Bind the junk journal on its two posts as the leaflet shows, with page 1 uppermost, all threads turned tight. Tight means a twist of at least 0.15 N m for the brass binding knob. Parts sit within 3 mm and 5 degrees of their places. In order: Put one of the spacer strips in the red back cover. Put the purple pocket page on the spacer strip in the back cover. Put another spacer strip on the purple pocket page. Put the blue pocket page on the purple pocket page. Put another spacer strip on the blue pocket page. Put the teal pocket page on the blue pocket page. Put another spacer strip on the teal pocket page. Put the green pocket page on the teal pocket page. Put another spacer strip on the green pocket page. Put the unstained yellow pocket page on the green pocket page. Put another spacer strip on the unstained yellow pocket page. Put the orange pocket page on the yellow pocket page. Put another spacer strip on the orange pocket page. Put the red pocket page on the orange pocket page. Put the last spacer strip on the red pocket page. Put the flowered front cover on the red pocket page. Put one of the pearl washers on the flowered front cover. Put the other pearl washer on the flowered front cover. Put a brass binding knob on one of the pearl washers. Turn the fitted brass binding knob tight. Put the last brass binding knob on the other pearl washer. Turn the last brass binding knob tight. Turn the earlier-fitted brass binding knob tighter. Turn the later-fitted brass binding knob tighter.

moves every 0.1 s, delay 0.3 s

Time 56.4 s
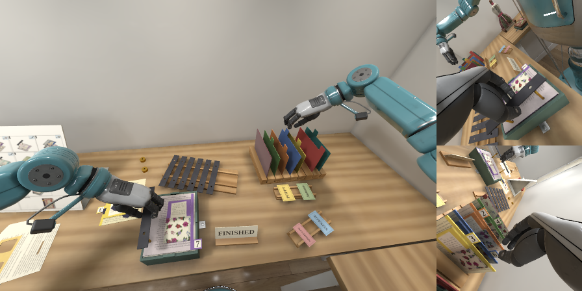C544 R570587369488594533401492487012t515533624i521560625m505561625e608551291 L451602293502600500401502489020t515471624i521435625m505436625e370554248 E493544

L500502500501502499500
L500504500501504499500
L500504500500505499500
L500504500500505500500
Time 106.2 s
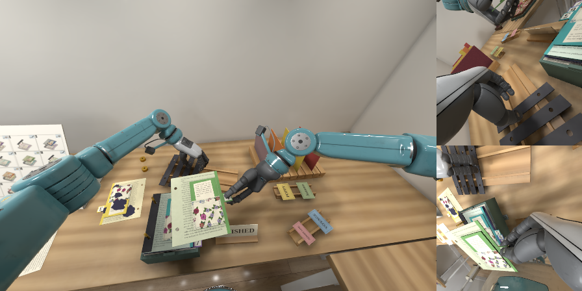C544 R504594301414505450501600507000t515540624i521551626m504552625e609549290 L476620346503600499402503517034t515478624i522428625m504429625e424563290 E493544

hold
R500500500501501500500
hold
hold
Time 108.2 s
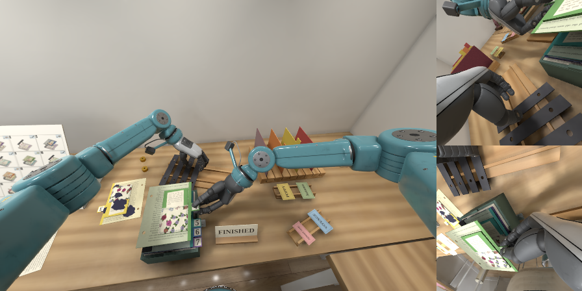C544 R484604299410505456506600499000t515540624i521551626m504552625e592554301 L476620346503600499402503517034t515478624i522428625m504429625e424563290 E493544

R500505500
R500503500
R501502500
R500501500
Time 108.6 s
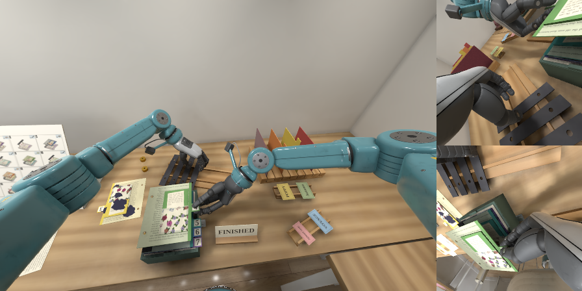C544 R484606299410505456506600499000t515540624i521551626m504552625e592555301 L476620346503600499402503517034t515478624i522428625m504429625e424563290 E493544

R499501500
hold
R499501499
R500501499
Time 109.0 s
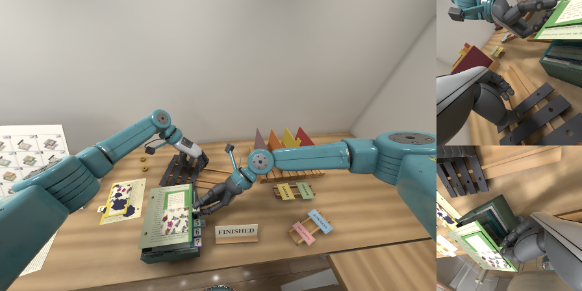C544 R484607300410505456506600499000t515540624i521551626m504552625e592556301 L476620346503600499402503517034t515478624i522428625m504429625e424563290 E493544

R501501500
hold
R500501500
hold
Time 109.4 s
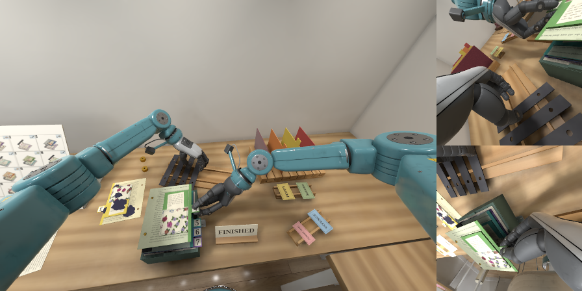C544 R484607299410505456506600499000t515540624i521551626m504552625e592556301 L476620346503600499402503517034t515478624i522428625m504429625e424563290 E493544

R500500500
L501501500
R500500500500500499500 L502506499
R500501500500500498500e497493503 L504511499500501500500
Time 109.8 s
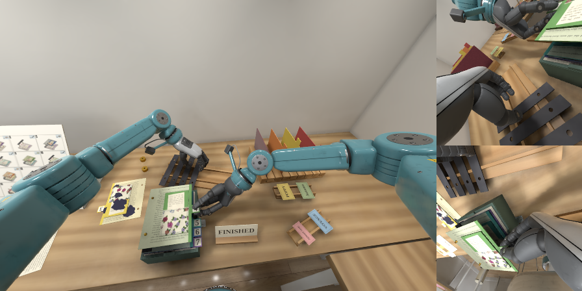C544 R484607299410505456506600499000t515540624i521551626m504552625e592556301 L476620346503600499402503517034t515478624i522428625m504429625e424563290 E493544

R500501500500500496500 L504514499
R500501500501500495500 L504515499
R499502500501500494500 L503512499
R498502501501500494500 L503508499
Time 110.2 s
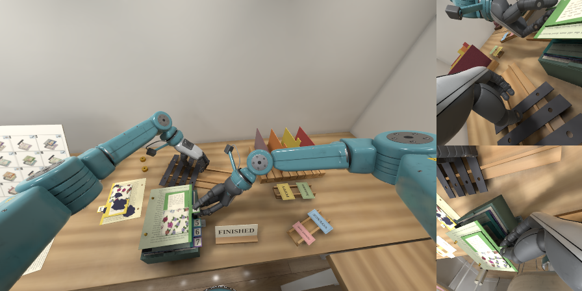C544 R484608299410507456508600499000t515540624i521551626m504552625e591555301 L476622346503600499402503518034t515478624i522428625m504429625e425564290 E493544

R499502500500500496500 L502506499
R499501499500500498500 L502505500
R500500500
hold
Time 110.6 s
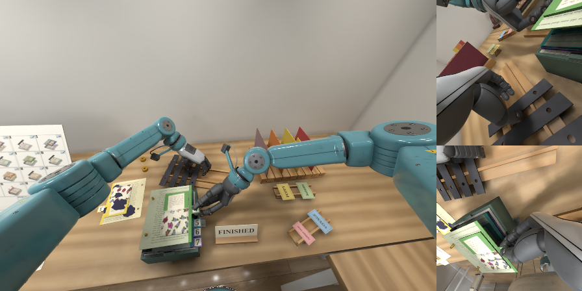C544 R484609300411514456516599500000t515540624i521551626m504552625e588551304 L478627346503600499402503518034t515478624i522428625m504429625e428566290 E493544

hold
R500500500
hold
R501500500500500499500
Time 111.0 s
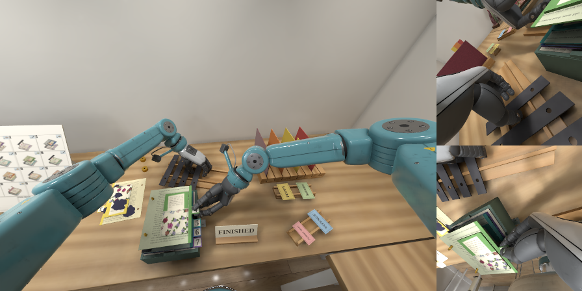C544 R483609299411516456518598500000t515540624i521551626m504552625e588551304 L478629346503600499402503518034t515478624i522428625m504429625e429567290 E493544

R501500500500500498500
R500500500500500497500
R498501500501500496500
R498501499501500495500
R499500498500500495500
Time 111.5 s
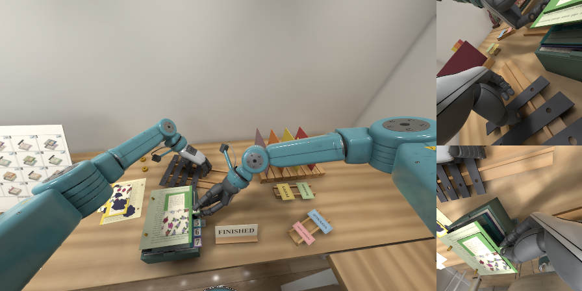C544 R484609300412518457520598500000t515540624i521551626m504552625e587550304 L478629346503600499402503518034t515478624i522428625m504429625e429567290 E493544

R500500499500500496500
R500500500
hold
hold
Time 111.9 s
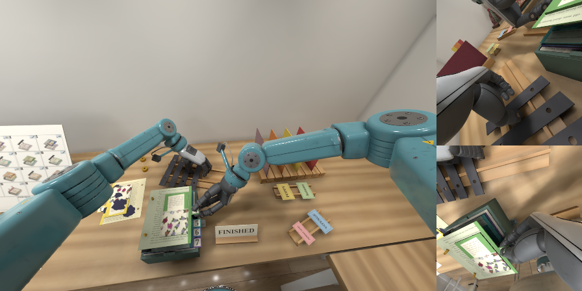C544 R483609299413524457526597501000t515540624i521551626m504553625e585547305 L478629346503600499402503518034t515478624i522428625m504429625e429567290 E493544

hold
R500500501500500499500
R501500501500499498500
R500500501501499496500
R498500501501500495500
R497500500500500495500
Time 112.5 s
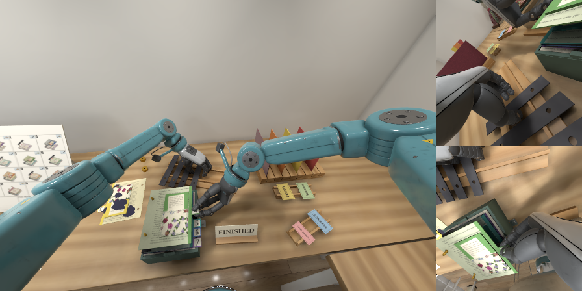C544 R483609299413525457527596501000t515540624i521551626m504553625e584546306 L478629346503600499402503518034t515478624i522428625m504429625e429567290 E493544

R498500498500500495500
R499500499501500496500
R499500500t503512496
hold
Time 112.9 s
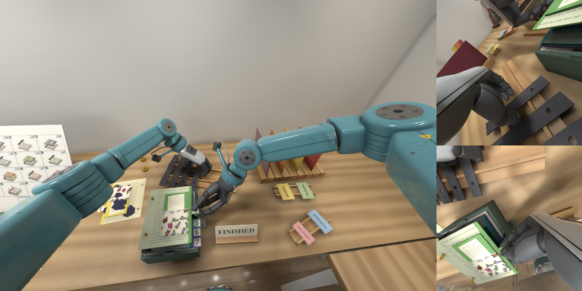C544 R483610300416531456534594502000t514540624i521551626m504553626e581544307 L478629346503600499402503518034t515478624i522428625m504429625e429567290 E493544

hold
Rt501506498i499496498m500497499 Lt500496500i500504500m500504500
Rt499500500i500499500m500499500
Rt500499500i500501500m500501500 Li500504500m500504500
Rt500498500i500501500m500502500 Lt500497500i500504500m500504500
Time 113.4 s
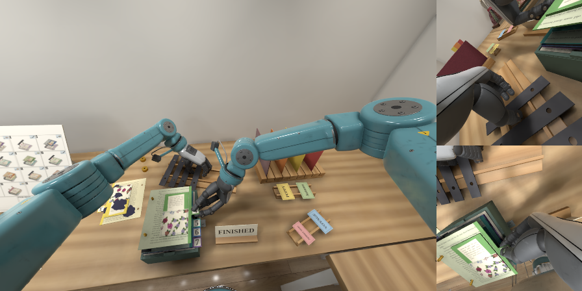C544 R483610299417534456537593503000t515540624i521551626m504553626e580543308 L478629346503600499402503518034t515478624i522428625m504429625e429567290 E493544

R499499500t501498500i500504501m500502500 Lt500497500i500504500m500504500
Rt501498500i500504500m500503500 Lt500497500i500504500m500504500
Rt501495500i500513500m500506499 Lt500499500i500504500m500504500
Rt501495500i500513499 Li499500500m499500500
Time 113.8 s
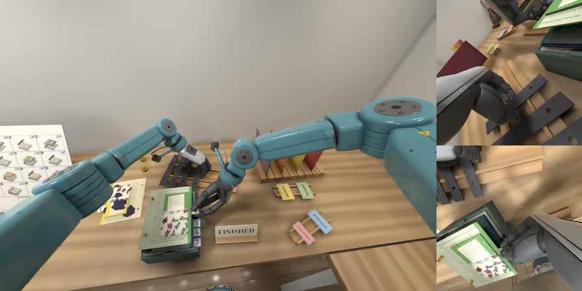C544 R483610300417534456537593503001t514537624i521551626m504555626e580543308 L478629346503600499402503518025t515474624i522433625m504434625e429567290 E493544

Rt501497500i500510499m500503500 Lt500495499i499502499
Rt500501500i500501499 Lm500500499
Rt500501500i500497500 Lt500494499i500503499m500502499
R500499500 L500501500t500495499
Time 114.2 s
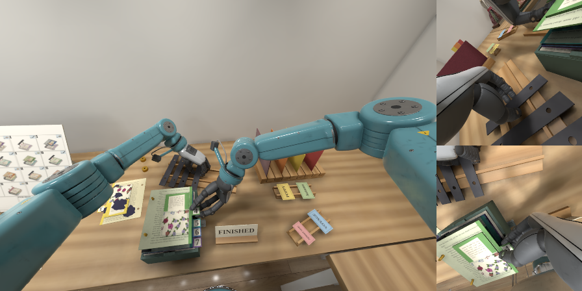C544 R483610300417534456537593503013t515533624i521561626m504560625e580543308 L478628346503600499402503518022t515474624i521436625m504437625e429567290 E493544

R500498500i500498500
R501498500
R503498502
R508498504
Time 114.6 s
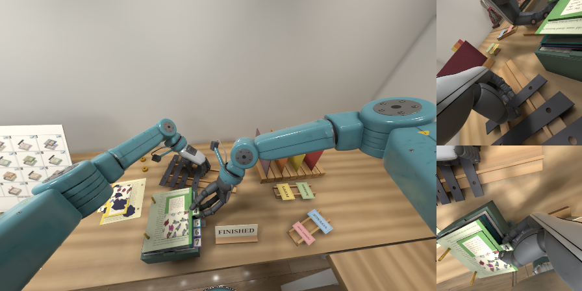C544 R483610300417534456537593503014t515533624i521562626m504561626e580542308 L478629346503600499402503518021t515472624i521436625m504437625e429567290 E493544

R513499507 L500498500
R516499509 L500494499
R515495508 L500484500
R512489506 L499472500e485487503
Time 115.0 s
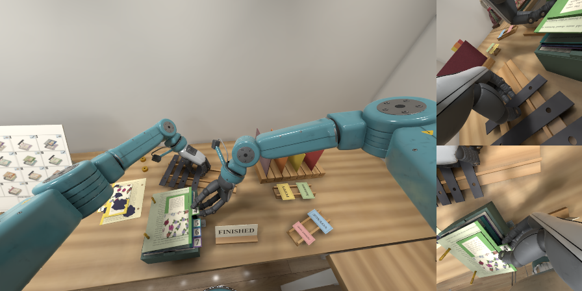C544 R485609300417534456537593503013t515533624i521561626m504561626e581542307 L478629346503600499402503518021t515472624i521436625m504437625e430567290 E493544

R509480504500499500500 L493460496500498499500
R506469504e507481497 L483450489499495496500
R510469510504494500500 L475444484499493494500
R519479519510484501500 L470443480499491494500
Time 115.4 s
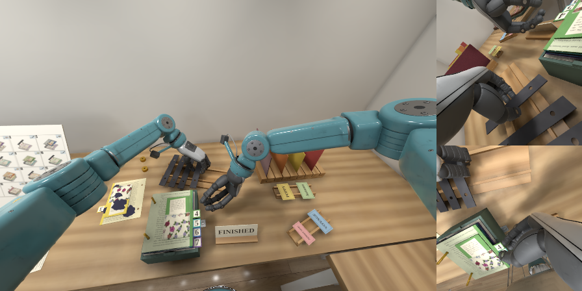C544 R491606304417534457537593503013t515533624i521561626m504561626e587541305 L478622346503600500402503518021t515472624i521436625m504437625e426564290 E493544

R527490527515477502500 L470450475498488498500
R529495530517474502500 L473460469496484505500
R529497528517473502500 L477476459494486507500e460483474
R529496527517473502500 L481496447492494502500e463494469
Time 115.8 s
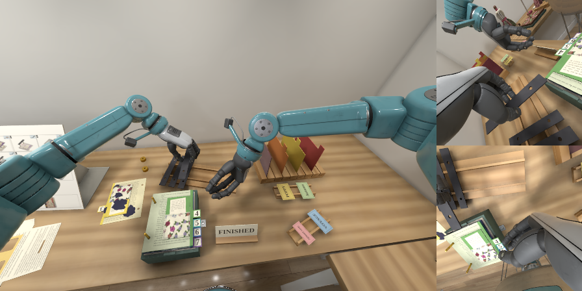C544 R496595308422537450535593513013t515533624i521561626m504561626e591535304 L469599340510600500401510508021t515472624i521436625m504437625e405558285 E493544

R528496526517473502500 L482509439493500499500e463504461
R527496525517473503500 L482512436498501498500e463503453
R528495523518473503500 L484515441503499500500
R528494521518473502500 L488522451506498502500
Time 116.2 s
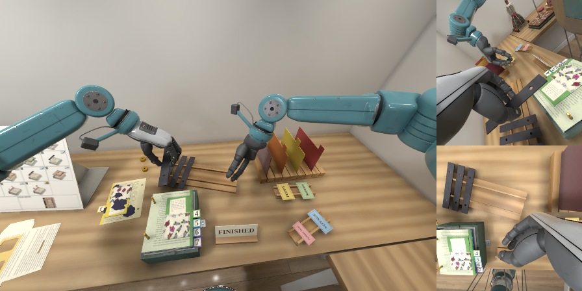C544 R510594320443550434521586547013t515533624i521561626m504561626e594535302 L458588322504600494401504490021t515472624i521436625m504437625e386553273 E493544

R528494521518473502500 L493525468506498502500
R527495520517473502500e509495494 L496523486
R527494518517473502500e512497492 L499517497
R527493516518473502500e513498491 L500508500
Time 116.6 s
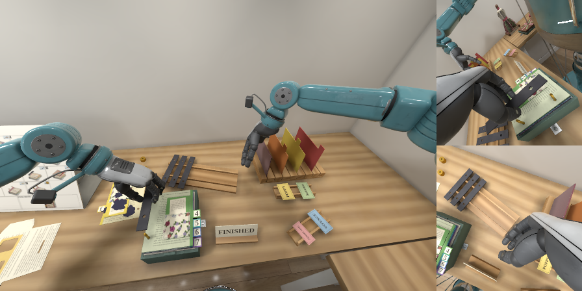C544 R523592330469566432494570571013t515533624i521561626m504561626e597534300 L451595298504600497401503489021t515472624i521436625m504437625e372553252 E493544

R527493515518473502500
R527493513517473502500
R527494512517473502500
R527493512517473502500
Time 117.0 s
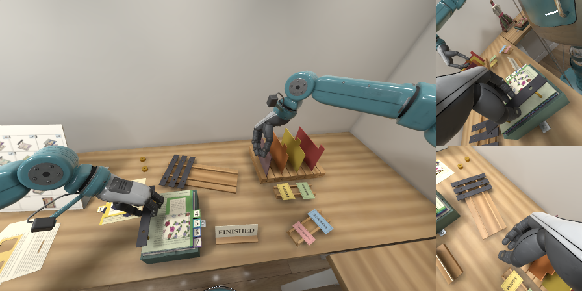C544 R535590338492582443461550578013t515533624i521561626m504561626e602533297 L451602294503600500401503488021t515472624i521436625m504437625e371555248 E493544

R527492510517473502500
R527492508517473503500
R527492507517473503500
R527491507518473502500
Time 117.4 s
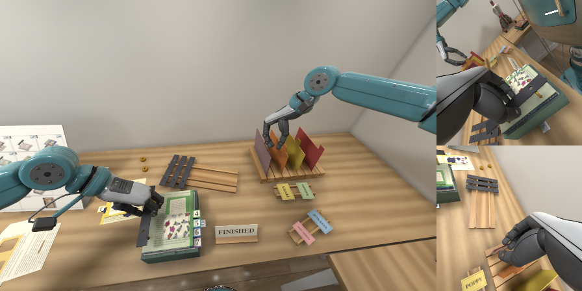C544 R548587345507594466431529566013t515533624i521561626m504561626e609534292 L450602294503600500401503488021t515472624i521436625m504437625e371555248 E493544

R527491506518473502500
R526491505517473502500
R526492504517473502500e511500486
R526491503517473502500
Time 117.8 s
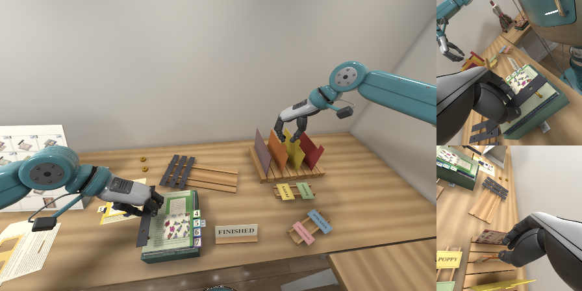C544 R560584349511599496409512539013t515533624i521561626m504561626e616537285 L450602294503600500401503488021t515472624i521436625m504437625e371555248 E493544

R523498503515478501500
R516512503510484501500
R508520505506491500500
R503520505
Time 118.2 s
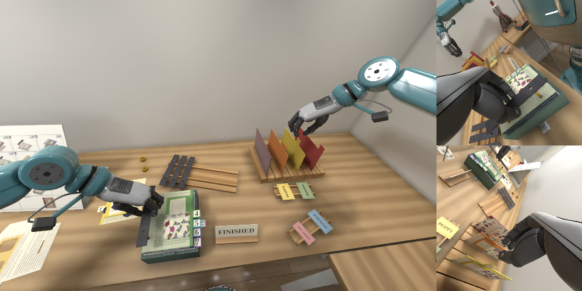C544 R571580352504597524400503502013t515533624i521561626m504561626e621537278 L451602294503600500401503488021t515472624i521436625m504437625e371555248 E493544

R501514503
R500507501 Lt499495499m501502500
hold
hold
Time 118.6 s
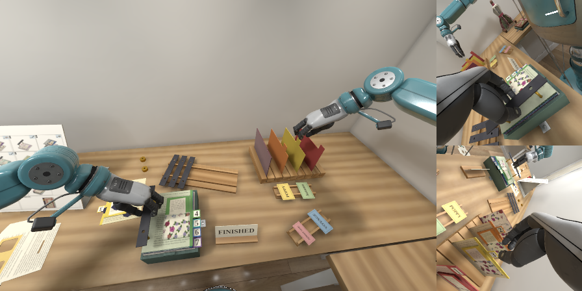C544 R575586354498594535401503487013t515533624i521561626m504561626e622540277 L450602294503600500401503488021t515472624i521436625m504437625e371555248 E493544

hold
L500504499502501500500
L501507499503502501500
L501505499
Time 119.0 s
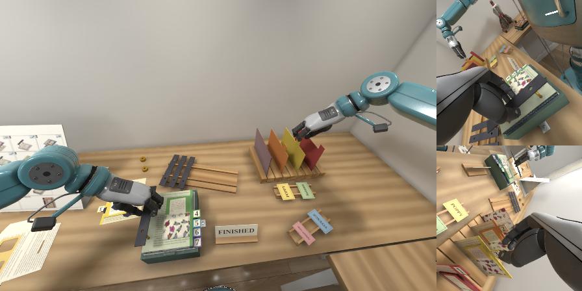C544 R575588354499594535401503487013t515533624i521561626m504561626e621541277 L450602294503600500401503488021t514472624i521436625m504436626e371555248 E493544

L501502500500501500500
L500503500
L500504500
hold
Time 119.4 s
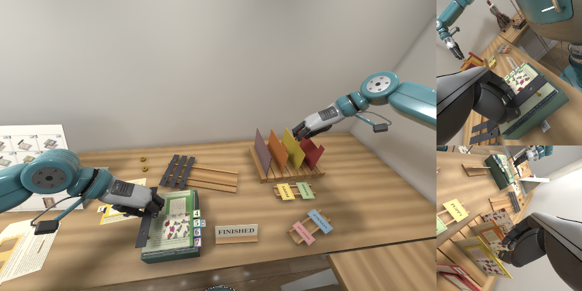C544 R575588354499594535401503487013t515533624i521561626m504561626e621541277 L451604294502600503401503490021t514472624i521436625m505436626e371555248 E493544

L501501500
L500501500
L499501500t501495499
hold
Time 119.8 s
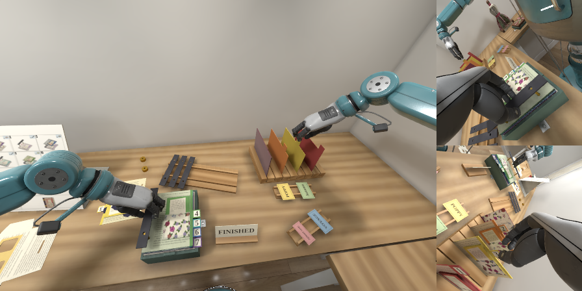C544 R575588354499594535401503487013t515533624i521561626m504561626e621541277 L451605294503600502400503490021t514472624i521436625m505436626e371556248 E493544

L500501499
hold
L500501500
hold
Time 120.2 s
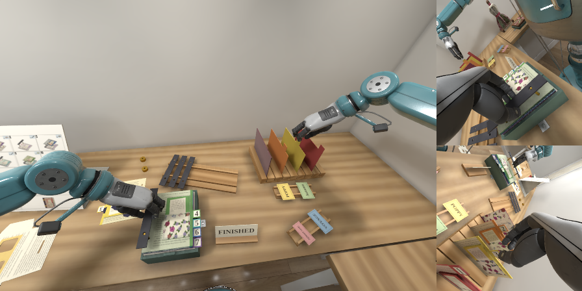C544 R575588354499594535401503487013t515533624i521561626m504561626e621541277 L451605294503600502400503490021t514472624i521436625m505436626e371556247 E493544

hold
hold
R500505501 L500502500
R501510502499499501500 L501504500
R501514504 L501505500500499500500
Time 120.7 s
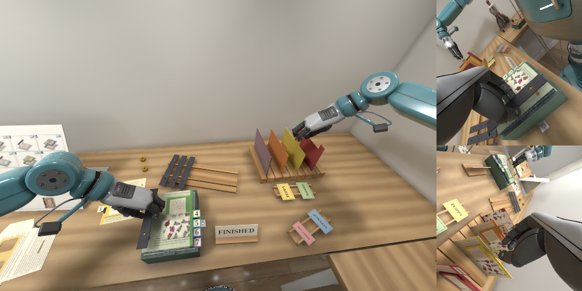C544 R575588354499594535401503487013t515533624i521561626m504561626e621541277 L451606294503600502400503490021t514472624i521436625m505436626e371556247 E493544

R500514505 L500506500
R500513505 L500509500
R500511504 L500511500
R500506502 L500508500t502495499i500502500m500503499
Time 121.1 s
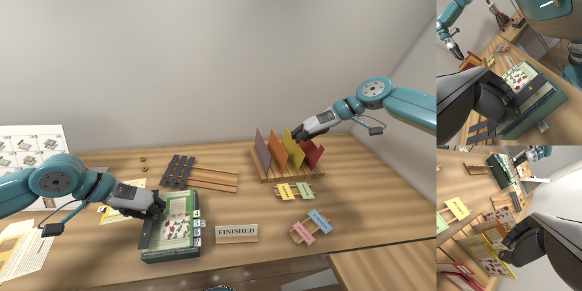C544 R575592355498594534401502486013t515533624i521561626m504561626e620542278 L451607294503600502401503490021t514472624i521436625m505436626e371557247 E493544

hold
hold
hold
Rt500502501i500497500m500496500 Lt501496499m500502499
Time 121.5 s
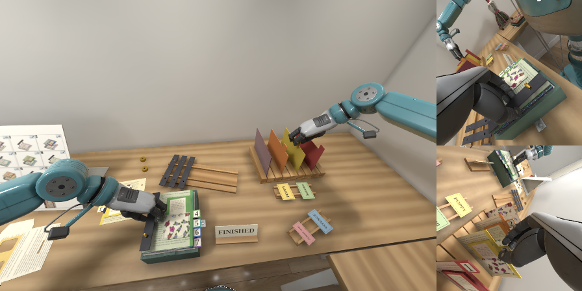C544 R575596357498594534401502487013t515533624i521561626m504561626e619544280 L451611294503600502401503490021t515472624i521436625m505437626e371558247 E493544

Rt500504501i500494500m500494500 Lt500499500i500501500m500501500
Rt500505500i500494500m500494500 Lt500501500i500499500m500499500
Rt500507500i500494500m500494500 Lt500501500i500498500m500498500
Rt500506499i500494499m500495499 Lt500502500i500498500m500498500
Rt500506499 Lt500502500i500497500m500497500
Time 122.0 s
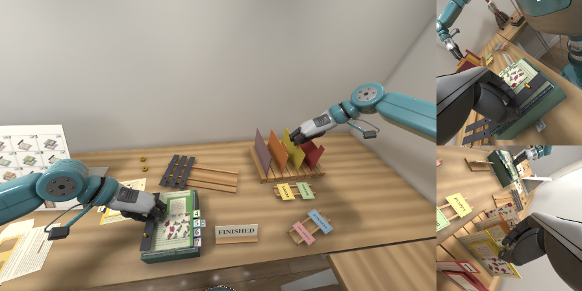C544 R575596357498594534401502487009t515534625i521558626m504558626e619544280 L451611294503600502401503490021t515473624i521436625m505437626e371558247 E493544

Rt500505498 Lt500505500i500494500m500493500
Rt501510496i499494497m501497498 Lt500503500m500494500
Rt501513494i499491496m501495497
Rt501513495 Lm500499500
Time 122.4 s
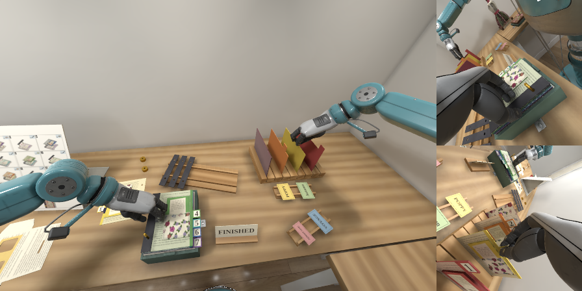C544 R575596357498594534401502487000t515539625i521552626m504553626e619544280 L451611294503600502401503490026t515475624i521434626m504434626e371558247 E493544

hold
L500499500
L500498500
L500495500
L500489500
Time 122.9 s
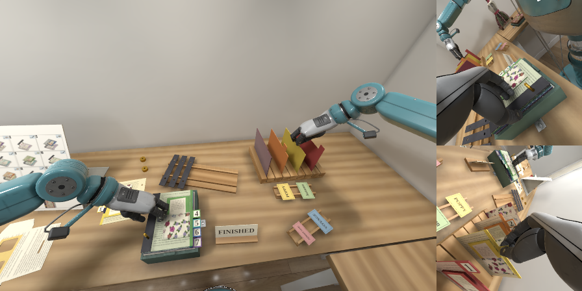C544 R575596357498594534401502487000t515540624i521552625m504552625e619544280 L451611294503600502401503490034t515478624i521429626m504428626e371558247 E493544

R500496500 L500476500
R500491500 L502465503500499500500
R499484500 L508468517500491500500
R498477500 L515478533500481500500
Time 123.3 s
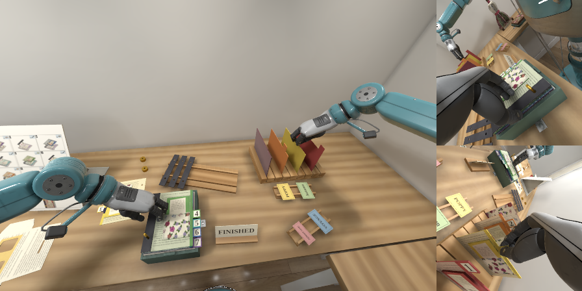C544 R575596357498594534401502487000t515540624i521552625m504552625e619544280 L451609293503600502401503490034t515478624i521429626m504428626e371557247 E493544

R497465498499501500500e501486499 L520490545500473499500
R496457494497504500500 L522498550500469499500
R491460482490511499500 L520501550501467500500
R486467471483518498500 L518502549501466500500e525505532
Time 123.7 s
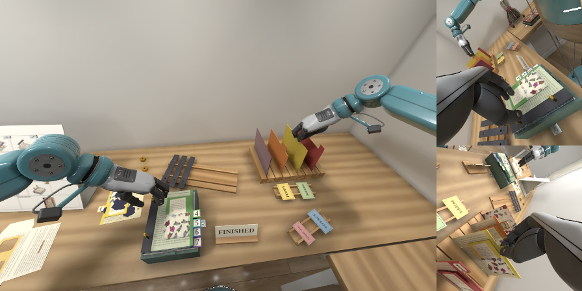C544 R575589357498594534401502486000t515540624i521552625m504552625e620542280 L454596301502600503403503476034t515478624i521429626m504428626e373555253 E493544

R484472466480522497500 L515503547501466499500e526505530
R483476466479523497500 L512503545501466499500
R482480468478523498500 L508502542501466500500
R481482470478523498500 L505502539501466500500
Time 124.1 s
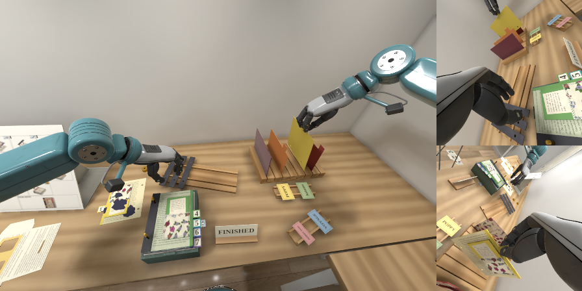C544 R571573349503598520400503501000t515540624i521552625m504552625e621536278 L463596322501600503425503434034t515478624i521429626m504428626e383557267 E493544

R481485472478524497500e497488503 L503502534501469500500
R480488473478524497500 L501502528501473500500
R480491475478524498500 L499502519501481500500
R479495477478523498500 L499502511501488501500
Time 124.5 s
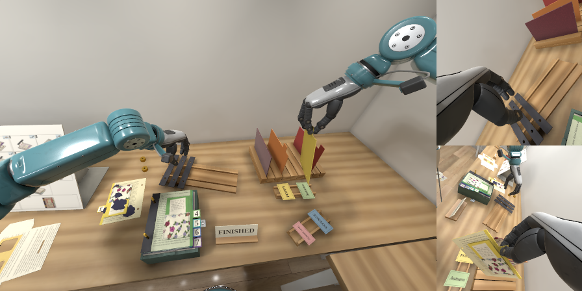C544 R564564334509599487406513532000t515540624i521552625m504552625e621531278 L467596340500600503465503406034t515478624i521429626m504428626e395559278 E493544

R478498480478523497500 L499501505
R478500481478524497500 L499501501500498500500
R477503482478524498500
R477506484479523498500
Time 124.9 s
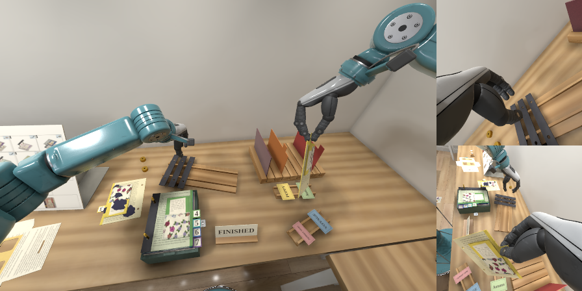C544 R555560321503589454423531556000t515540624i521552625m504552625e619528280 L467597349499600504495504400034t515478624i521429626m504428626e404560283 E493544

R476510486479523497500e496499505
R475513487478524497500e496499505
R474515489479524497500
R474518491479523497500
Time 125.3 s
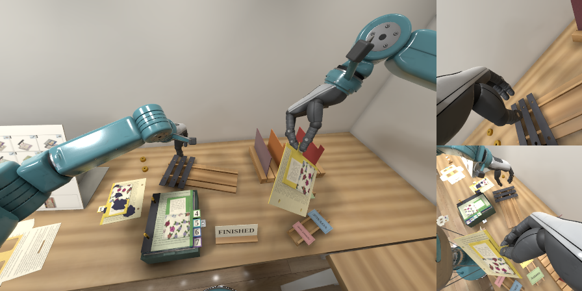C544 R545560313486570430446553565000t515540624i521552625m504552625e617528282 L466597349499600504496504400034t515478624i521429626m504428626e404561284 E493544

R473520492479523498500t502513496
R473523493479524498500
R472526495479524497500
R470529496479523497500
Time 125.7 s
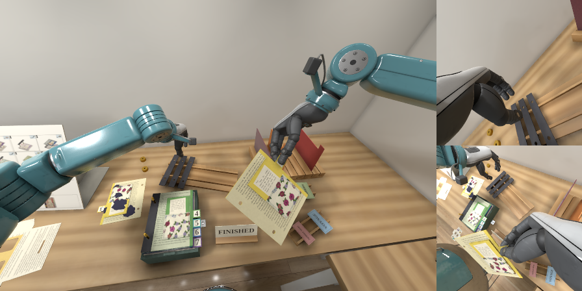C544 R532566307462547420471576559000t515540624i521552625m504552625e615529285 L466597349499600504496504400034t515478624i521429626m504428626e404561284 E493544

R469532498479523497500
R469534499479524497500e488513512
R469535501479523497500e486513513
R470536502481521497500e483515514
